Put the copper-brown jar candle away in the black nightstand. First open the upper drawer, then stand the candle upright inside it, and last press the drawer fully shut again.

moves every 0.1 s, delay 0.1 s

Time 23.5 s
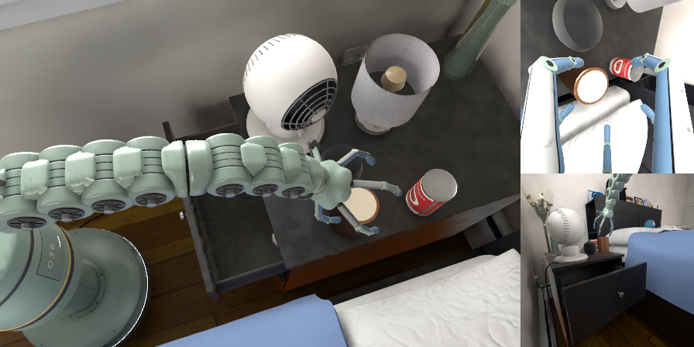C568 R552724323562578510563458434144t500422691i575476692m546563691r454563692l425476692e453648307

R503536500
R502535500
R500535500
R500529499
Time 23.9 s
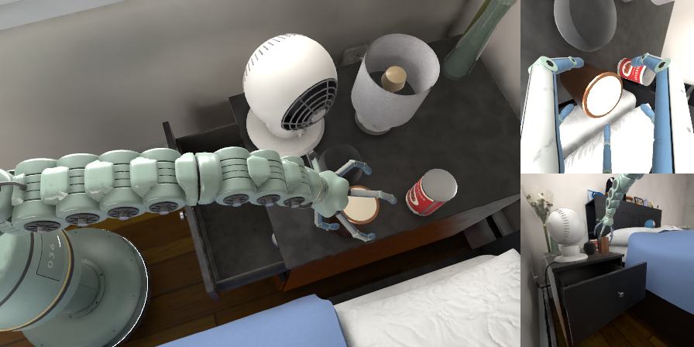C568 R553739323563577510563457435144t500422691i575476692m546563691r454563692l425476692e455660308

R501521499
R500516500
R499513500
hold
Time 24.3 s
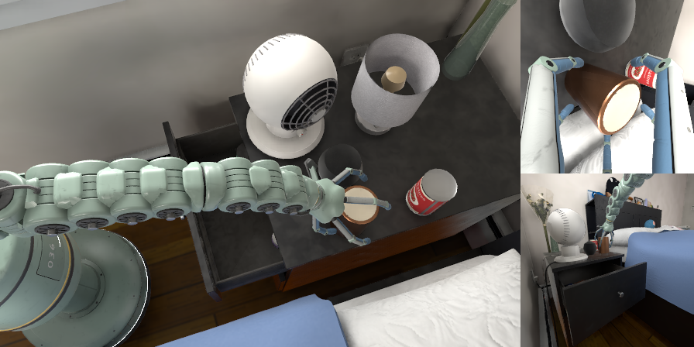C568 R553749323563577510563457435144t500422691i575476692m546563691r454563692l425476692e456668308

hold
R500500500
hold
hold
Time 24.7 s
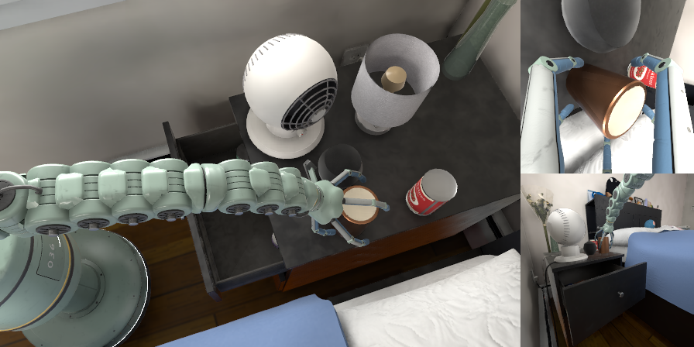C568 R553750323563577510562457435144t500422691i575476692m546563691r454563692l425476692e456669308

Rt500503500i495502500m496495500r503496500l505502500
Rt500509500i489503500m493491500r506491500l510503500
Rt500510500i489504500m493490500r507490500l511504500
Rt500508500i489504500m493490500r507490500l511504500
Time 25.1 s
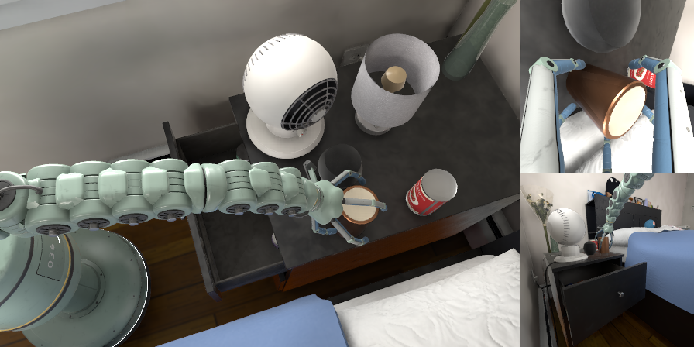C568 R553750323563577510562457435130t500428691i567478691m541557691r458557692l432478692e456669308

Rt500505500i489504500m500499500r507490500l511504500
Rt500505500i489504500r507490500l499500500
Rt500506500i489504500r507490500
Rt500508500i495502500r503496500
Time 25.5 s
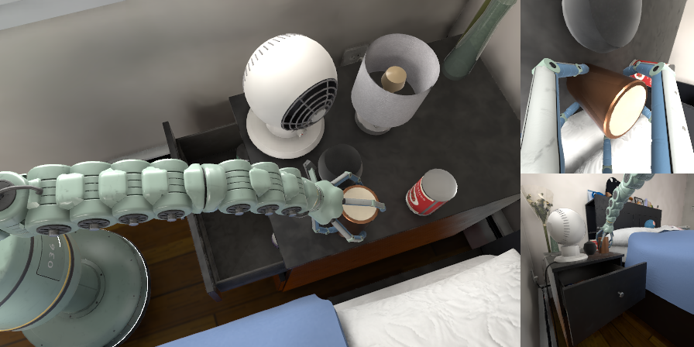C568 R553750323563577509563457435112t500437691i554483692m541556691r468544691l436479691e456669308

Rt500509500i501500500r503496500
Rt500504500i490503499m492490500r506491499l511504500
Rt500518498i468510494m478470497r519474493l533511497
Rt500533495i450517486m466454491r531459485l551517491
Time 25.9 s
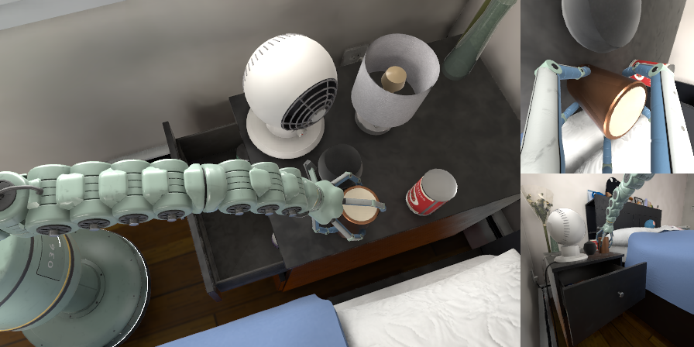C568 R553750323563577510563457435105t500440691i552483691m539554691r470541691l438480691e456669308

Rt500537493i446518483m465452489r533456482l554518489
Rt500537493m469457490
R500500500m474463492r532456483
R500496500m475465493l550516489
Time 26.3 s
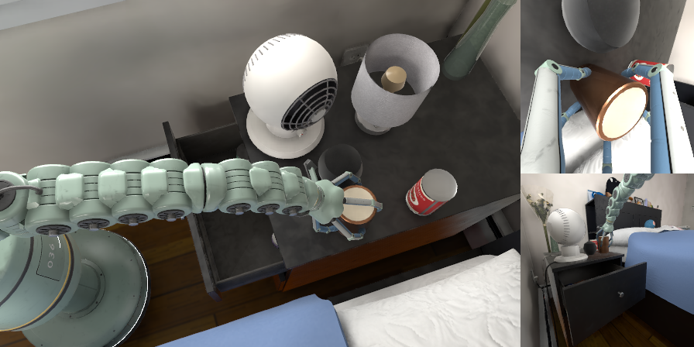C568 R553750323562578509563458435097t500442691i550484691m533546690r471540691l442481692e456669308

R498489500
R497480500
R497475500i446517483r533455482l547514490
R498480499
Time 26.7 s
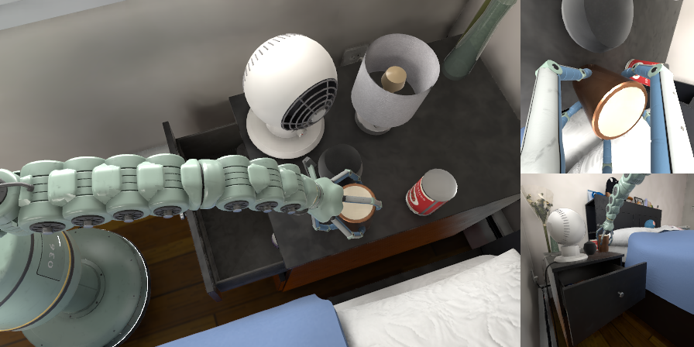C568 R552743323563577510562457435094t500443691i550484691m532545691r471540691l444482692e455662308

R498488499i446517483m476466492l547514490
R499494500i446517483m477466492r532455482l547514489
Ri446516483m477466492r532455482l547514489
Ri446516483m477466492r532455482l547513489
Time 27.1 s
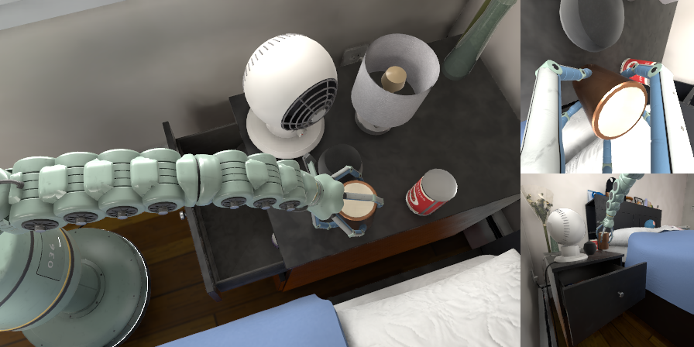C568 R552740323563577509563457435094t500443691i550484691m532545691r471540691l444482692e455659308

Ri446516483m477466492r532455482l547513490
R498499500i446516483m477466492r532454482l547513490
R494499499500499502500i446516483m477466492r532454482l547513490
R488498497500499504500i446516483m477466492r532455482l547513489
R478498495499497507500i446515483m477466492r532455482l547513489
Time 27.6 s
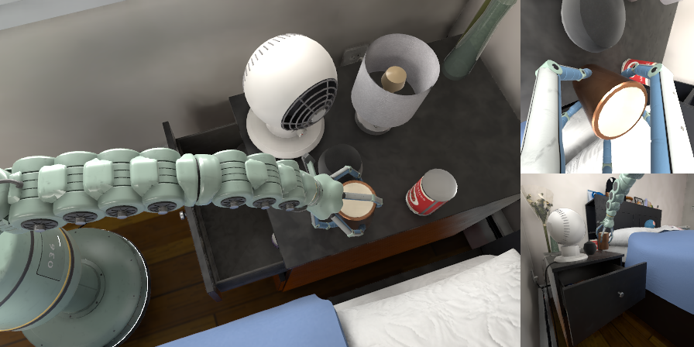C568 R551741323562578510563458435094t500443691i550484691m532544691r471540691l444482692e455658307

R467498494498496509500i446515483m477466492r532454482l547512489
R456499492498495509500i446515483m477466492r532454482l547512489
R449499492499495508500i445515483m477466492r531454482l547512489
R446499493499496506500i445515483m478466492r531454482l547512489
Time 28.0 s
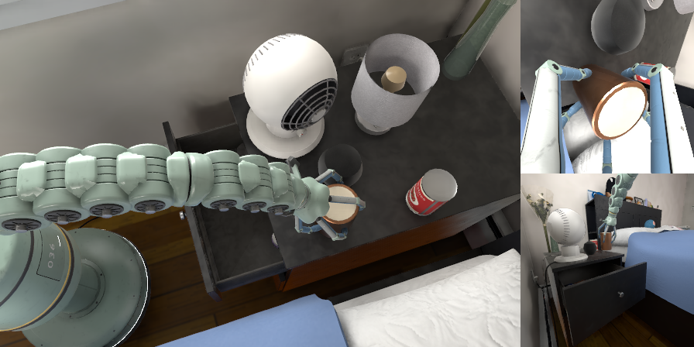C568 R535741320552585511571464440094t500443691i550484691m532545691r471540691l444482691e449644304

R447498496500497504500i445515483m478465492r531454482l547512489
R445499499500499503500i445515483m478465492r531454482l547512489
R444499500500501502500i445514483m478465492r531454482l547511489
R443500503499504501500i445514483m478465492r531454482l547511489
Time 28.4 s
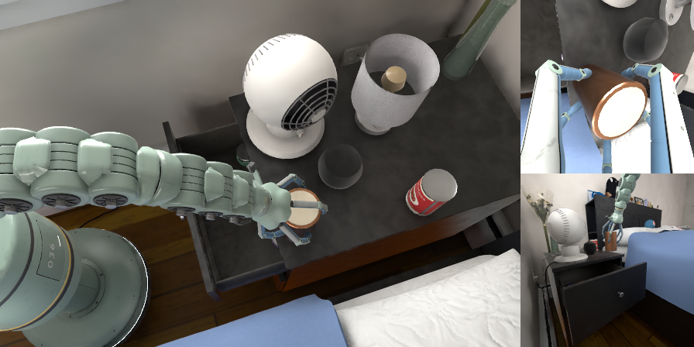C568 R512741318548587512574467442094t500443691i550484691m532545691r471540691l444482691e438632303

R444502505499506501500i445514483m478465492r531454482l547511489
R447511508499507502500i445514483m478465492r531454482l547511489
R452520511500508502500i445514483m478465492r531454482l547511489
R463533515500509502500i445514483m478465492r531454482l547511489
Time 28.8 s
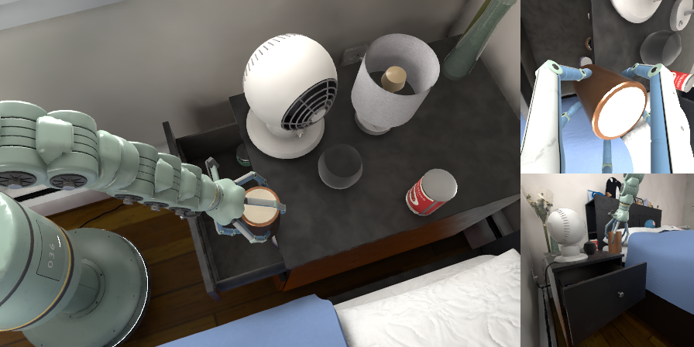C568 R490744320549587508569467436094t500443691i550484691m532545691r471540691l444482691e428629310

R475542518500510502500i445514483m478465492r531454482l547511489
R486549518499509502500i445514483m478465492r531454482l548511489e505543543
R493552517500508501500i445514483m479465492r531454482l548511489
R498552516500507500500i445514483m479465492r530454482l548511489
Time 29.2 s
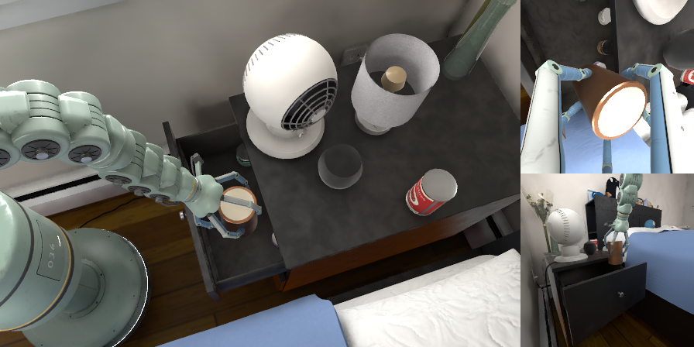C568 R481760325548588502562467428094t500443691i550484691m532545691r471540691l444482691e428640322

R502552514500507500500t500535493i445514483m479465492r530454482l548510489
R504552512500506500500i445513483m479465492r530454482l548510489
R505553510501506499500i445513483m479465492r530454482l548510489
R507553510501505499500i445513483m479465492r530454482l548510489
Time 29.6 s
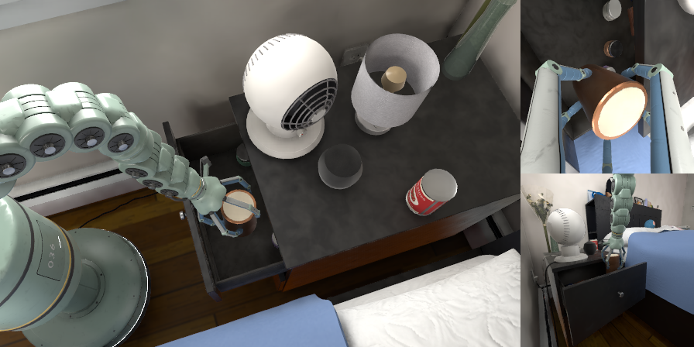C568 R481783331548588496554467423094t500444691i550484691m532545691r471540691l444482691e431662334

R509552509501505499500i444513483m479465492r530454483l548510489
R509547507501506499500i444513483m479466492r530454483l548510489
R509539505501507499500i444513483m479466492r530454483l548510489
R507530503500506500500i444513483m479466492r530454483l548510489
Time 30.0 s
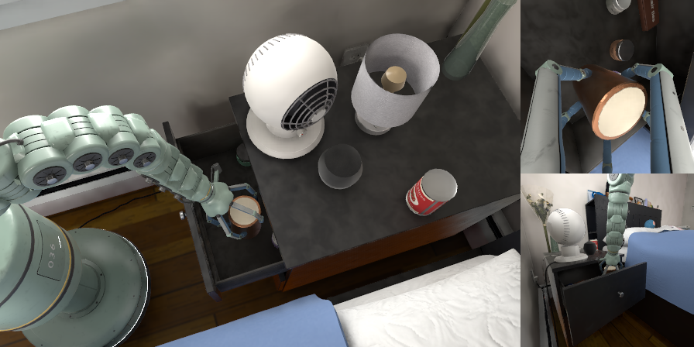C568 R484807334548587492546467417094t500444691i550484691m532545691r471540691l444482691e435689338

R504522501500505500500i444513483m479466492r530454483l548510489
R504514502500504499500i444513483m480466493r530454483l548510489
R501512500500503500500i444513483m480466493r530454483l548510489
R502506501t500536493i444513483m480466493r530454483l548510489
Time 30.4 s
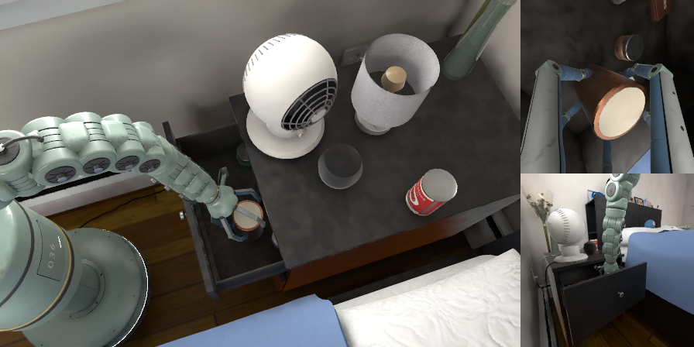C568 R485817335547588488540467414094t500444691i550484691m532545691r471540691l444482691e434698340

Ri444513483m480466493r529455483l548510489
Ri444513483m480466493r529455483l548510489
Ri444513483m480466493r529455483l548510489
Ri444513483m480466493r529455483l548510489
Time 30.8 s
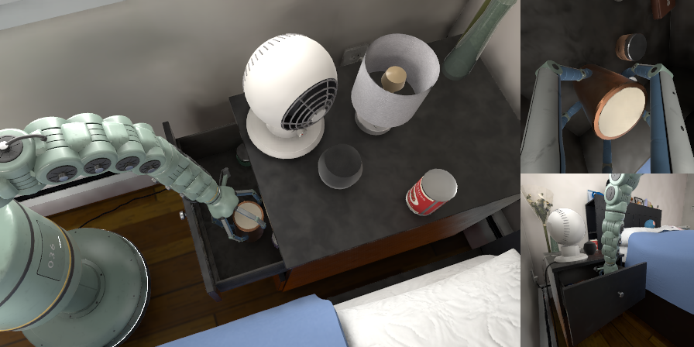C568 R486818335547587488539467414095t500444691i550484691m532545691r471540691l444482691e434699340

R500500500i444513483m480466493r529455483l548510489
R500502500i444513483m480466493r529455483l549510489
R499504500i444513483m480466493r529455484l549509489
R499504500i444512483m480466493r529455484l549509489
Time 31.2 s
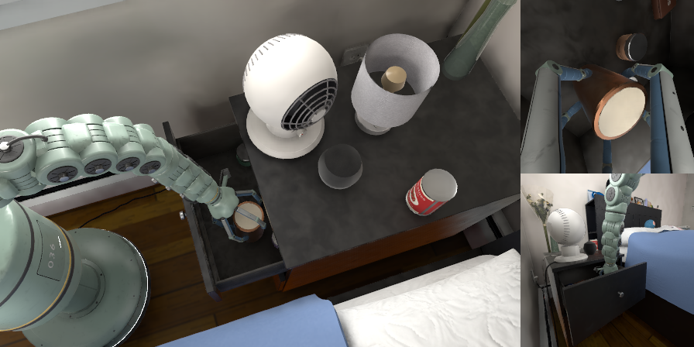C568 R486818335547587488539467414095t500444691i550484691m532545691r471540691l444482691e434699340

R500505500i444512483m480466493r529455484l549509489
R500505500i444512482m480466492r529455483l549509488
R499498500i444512483m480466493r529455484l549509489
R499498500i444512483m480466493r529455484l549509489
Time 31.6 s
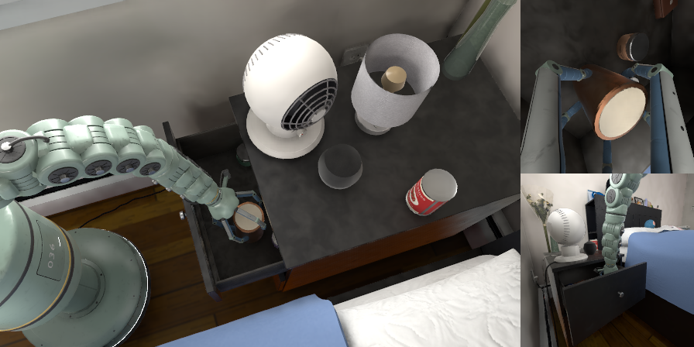C568 R486820335547588488539467414095t500444691i550484691m532545691r471540691l444482691e434700340

Ri444512483m481466493r529455484l549509489
Ri444512483m481466493r529455484l549509489
Ri444512483m481466493r529455484l549509489
Ri444512483m481466493r529455484l549509489
R500500501t500528496i456509490m485474496r522465490l537507494
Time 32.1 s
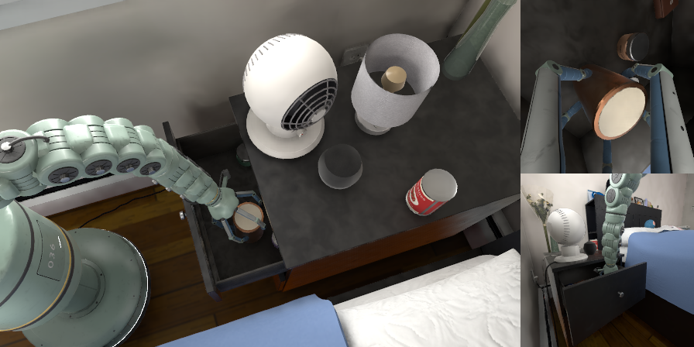C568 R486820335547587488539467414095t500444691i550484691m533545691r471540691l444482691e433701340

Rt500509499i485503498m495491499r508488498l513502499
Rt500499500i501500500m500501500r500501500l499500500
Rt500499500i501500500l499500500
R500500500t500499500i501500500m501501500r499501500l499500500
Rt500498500i501500500m501501500r499501500l499500500
Rt500495500i506498500m503504500r496505500l495498500
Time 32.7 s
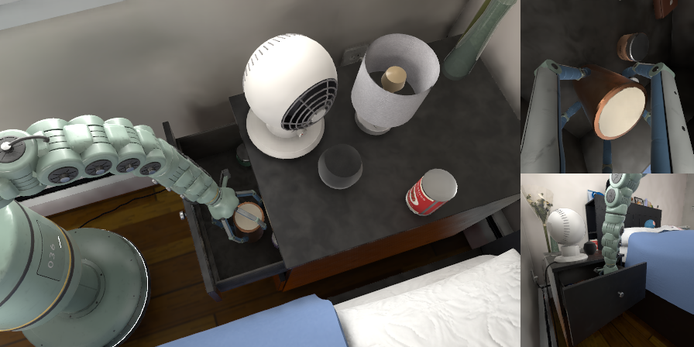C568 R486820335547587488539467414101t500441691i552483691m534547691r469542691l442481691e433701340

Rt500490500i514496500m506508500r491513500l489496500
Rt500490500i514496500m506509500r490514500l489496500
Rl495498500
Ri503499500l501500500
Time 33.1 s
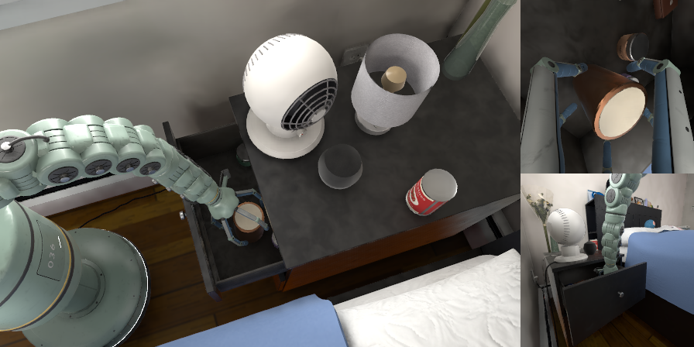C568 R486820335547587488539467414125t500431691i566479691m540555691r460555691l431478692e433701340

hold
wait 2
R500499500
R500495500
R500490500
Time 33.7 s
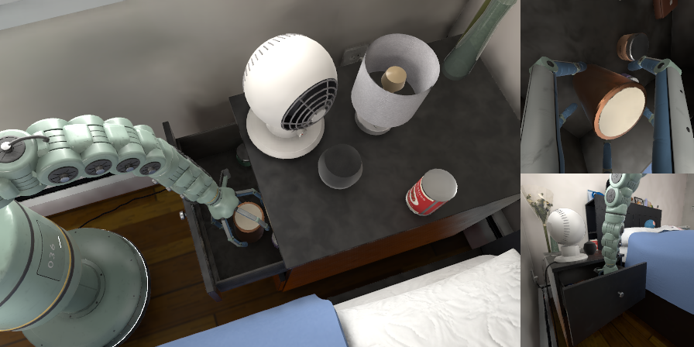C568 R486819335547587488539467414128t500429691i567478691m541557691r459557691l433478692e434700340

R499481500
R498472500
R496461501497497500500
R491454500495493501500
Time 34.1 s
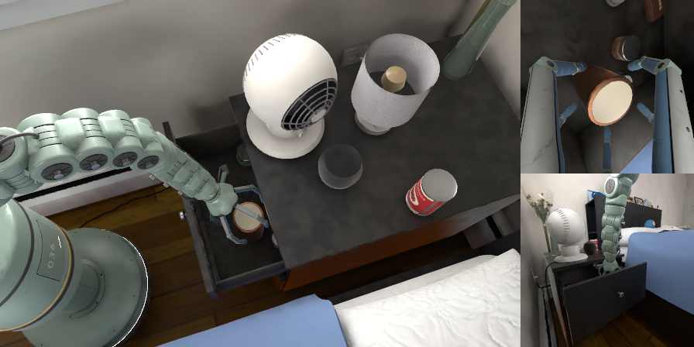C568 R485808335548587488541466415128t500429691i567478691m541557691r459557691l433478692e434689341

R487449502493490501500
R484449502492489501500
R483449504491488501500
R483449503491488501500
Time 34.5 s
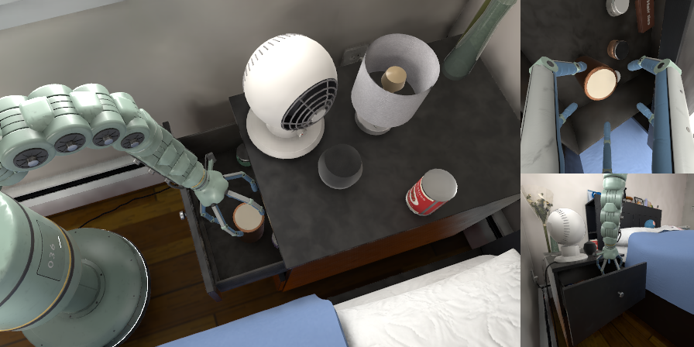C568 R480787336549586487554458427128t500429691i567478691m541557691r459557691l433478692e429668343

R479452502491487501500
R474456502490486501500
R467465502489485502500
R462474501489485502500
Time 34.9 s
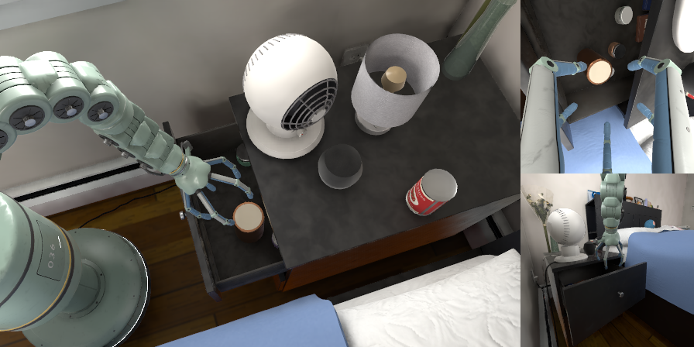C568 R469768337551585487568451445128t500429691i567478691m541557691r459557691l433478692e418650347

R461482500489485502500
R457491498488486503500
R457498499488486503500
R456504499488486503500
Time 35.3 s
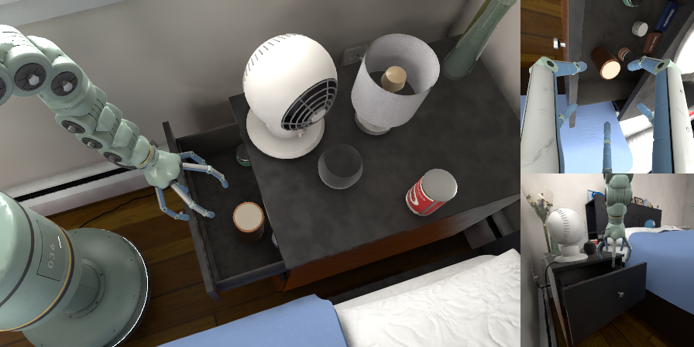C568 R452763337552584485578446469128t500429691i567478691m541557691r459557691l433478692e404645353

R457509499488486503500
R458512498488486503500
R460515499489486503500
R461518498489485504500
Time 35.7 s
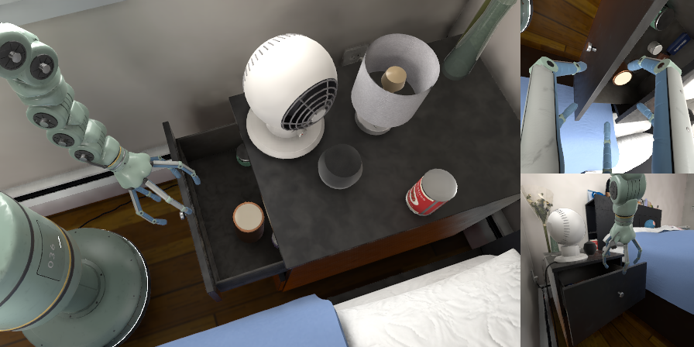C568 R435768336553583483584446495128t500429691i567478691m541557691r459557691l433478692e390651362

R465522497490485504500
R471526497491485504500
R480534496492485504500
R488540496493484504500
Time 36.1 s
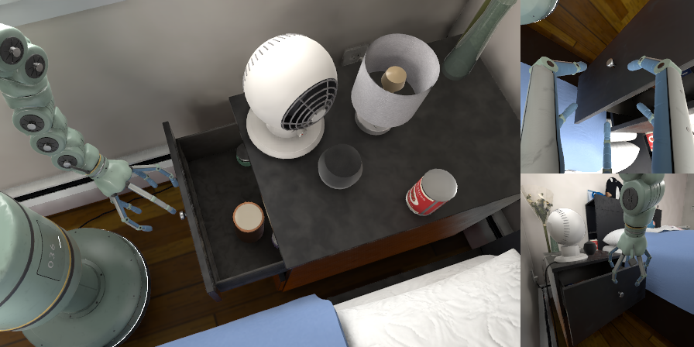C568 R424777335553583483585450518128t500429691i567478691m541557691r459557691l433478692e382660367

R495541495494486504500
R501536496496488503500
R503526497498491502500
R502517497499495502500
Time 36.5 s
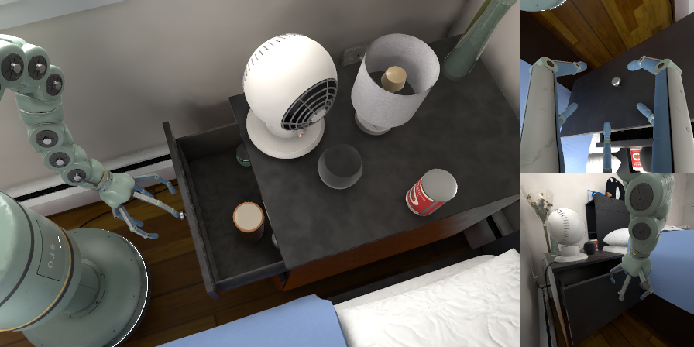C568 R422794333552584486581456539128t500429691i567478691m541557691r459557691l433478692e383681369

R501507500
hold
hold
hold
R503500501
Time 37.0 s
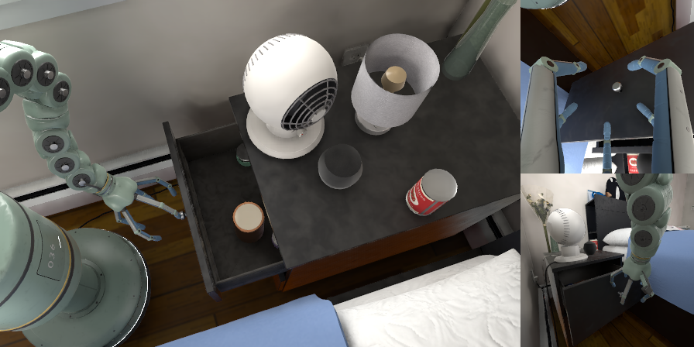C568 R423796333551585487581457540128t500429691i567478691m541557691r459557691l433478692e384683368

R506500502
R510500503
R512500504
R514500504
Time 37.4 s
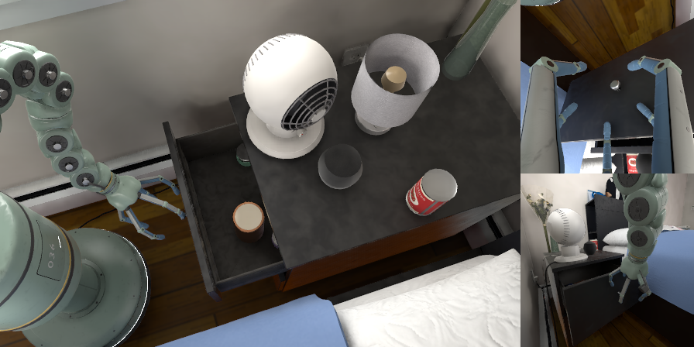C568 R426796334551585487581457540128t500429691i567478691m541557691r459557691l433478692e386682368

R515500504501499499500
R521500506503498499500
R527501509504498499500m505507501
R534502511505499499500m506508501r494508501
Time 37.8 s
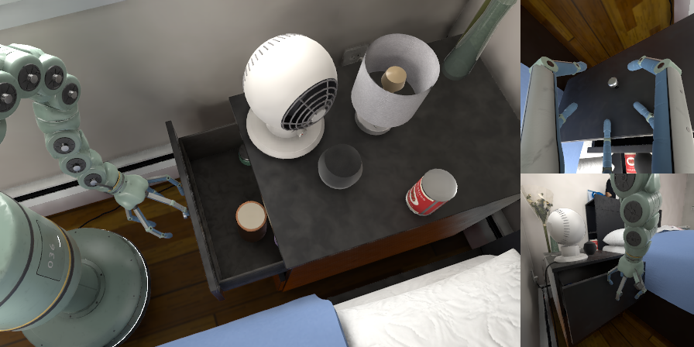C568 R431796336553584489580456541118t500429691i567478691m537551691r463551691l433478692e390682366

R539502513506499499500m507510500r493510501
R545502514507499499500m508511499r492511500
R548501516507499499500m509513499r491512500
R549501516507500500500m510514499r490514500
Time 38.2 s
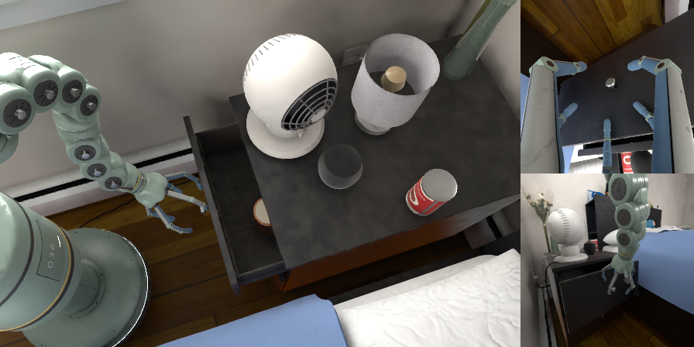C568 R446797341555584497578451538118t500429691i567478691m537551692r463550692l433478692e401681361

R548501516507500500500m511515498r489515499
R547500516507499500500m511515498r489515499
R543500514506499500500m511516498r489515499
R537499512m511516498r489516499
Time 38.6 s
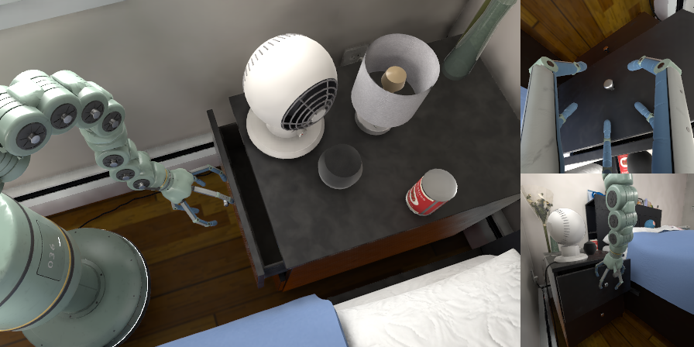C568 R464797347555584504578447534123t500429691i567478691m539554692r461553692l433478692e418680350

R531499510504500499500m511515497r489516498
R526499510m511515498r489516498
R522499508503500499500m511515497
R518499506r488516498
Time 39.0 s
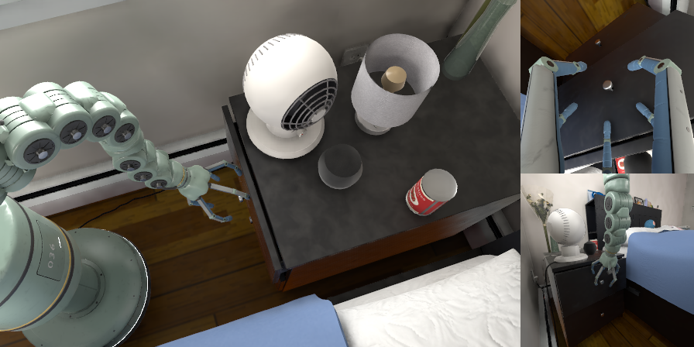C568 R472798350555583507578446533126t500429691i567478691m541556691r460555692l433478692e422680347

R516498505502499499500
R515498505m510514498r489515498
R514498505r489515497
R513497505
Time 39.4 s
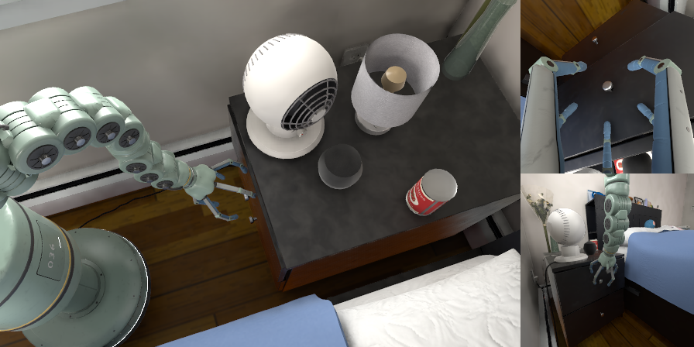C568 R476798351555583508577445533129t500429691i567478691m542558691r459556692l433478692e425681345

R512497504r489515497
R512497504501500499500
R512497504m509512499
R512497504
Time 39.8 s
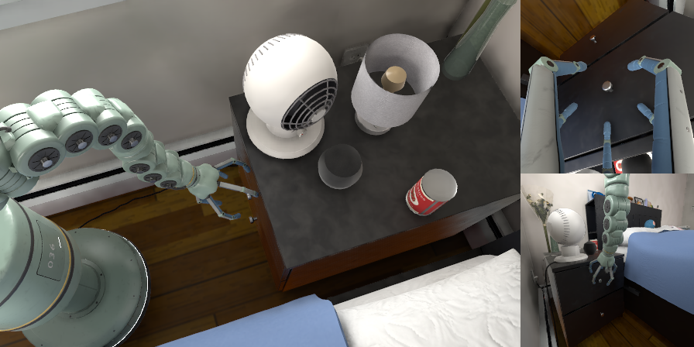C568 R478798352555583509577445532129t500429691i567478691m542558691r459557691l433478692e426681345

R511497504
Rm509512499
Rr489515498
Rm508512499
hold
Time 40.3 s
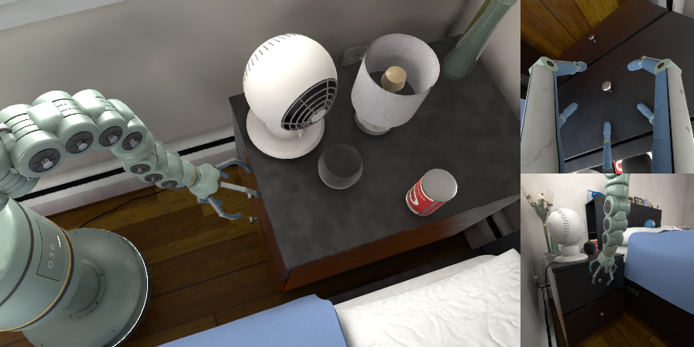C568 R478798352556583509577445532129t500429691i567478691m542557691r459557691l433478692e427681344

hold
R506496502
R498495500
R485490495m508511499
R472485491
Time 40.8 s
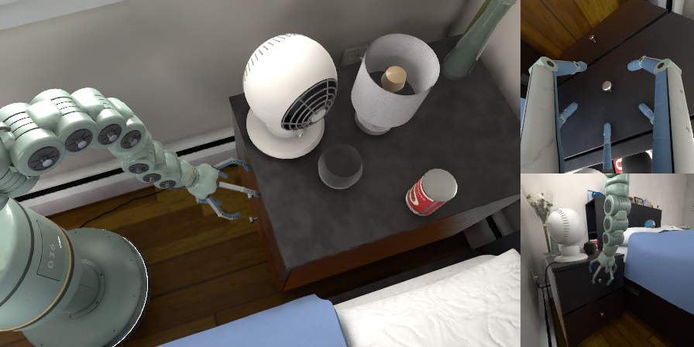C568 R475796351556582510576444532146t500429691i567478691m549567691r451568690l433478692e424680345

R465481489m496495501r502497501
R465480489m493490501r508488502
R474483492m493490501r509487502
R484489495
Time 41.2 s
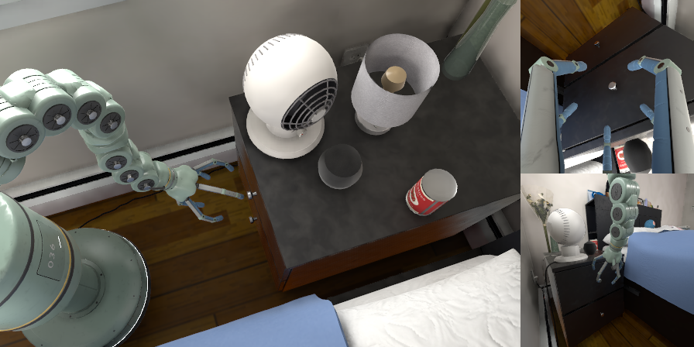C568 R462789347556582510577444532133t500429691i567478691m543559691r456561691l433478692e415672349

R493495498r503496500
Rm499499500
hold
hold
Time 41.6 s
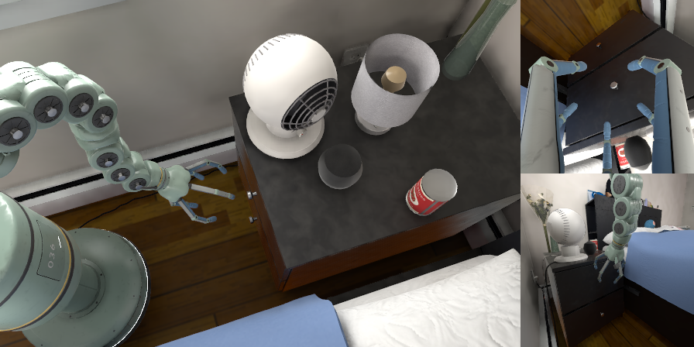C568 R461787346556582509577444532129t500429691i567478691m542557691r459557691l433478692e414671350

hold
hold
hold
hold
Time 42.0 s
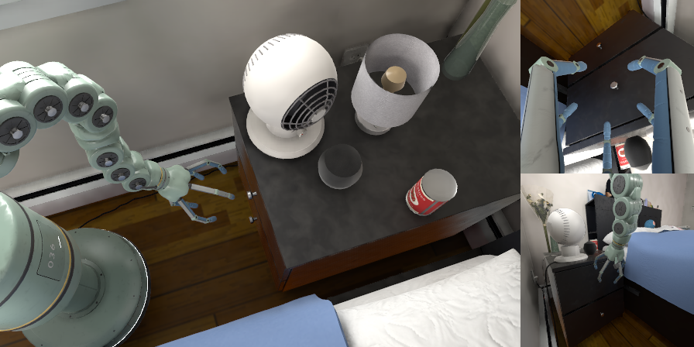C568 R461787346556582509577444532128t500429691i567478691m541557691r459557691l433478692e414671350

hold
hold
hold
hold
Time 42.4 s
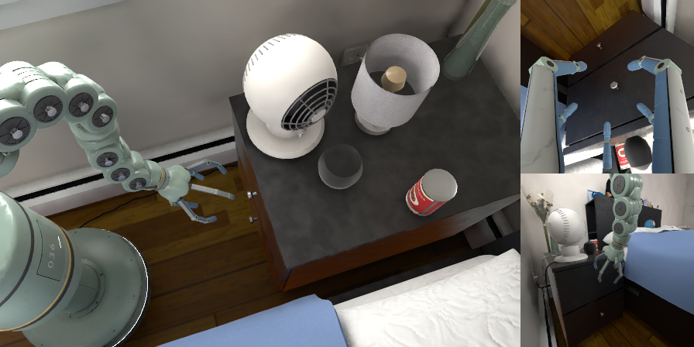C568 R461787346556582509577444532128t500429691i567478691m541557691r459557691l433478692e414671350

done
